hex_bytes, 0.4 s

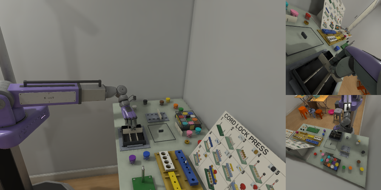R -52 669 950, 4 99 -14, 50 -14 -86, 0, tips 16 44 121, 23 60 122, 6 53 123, -8 28 64, -17 31 56. Base. Camera 1539, 1 43 90, 100 -1 0

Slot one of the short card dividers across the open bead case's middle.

80E7F983185384F808FFF800800800800800800800800800800800800800800800800800800
